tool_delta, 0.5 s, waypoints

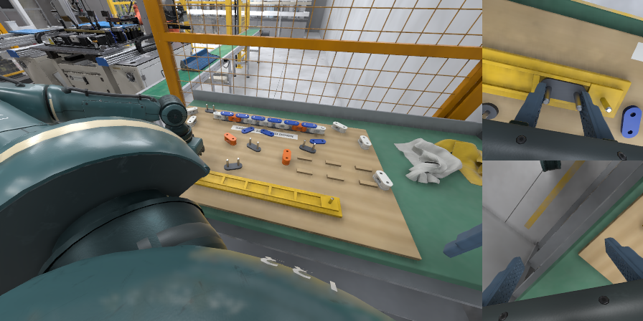R 366 281 49, 0 100 0, -64 0 77, 110. L -168 412 386, 0 100 0, -97 0 26, 45. Base. Head 50 44. Camera 458, 0 69 72, 100 0 0

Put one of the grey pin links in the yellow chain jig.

R500500500 L500500500500500500511 B500500500 E497500
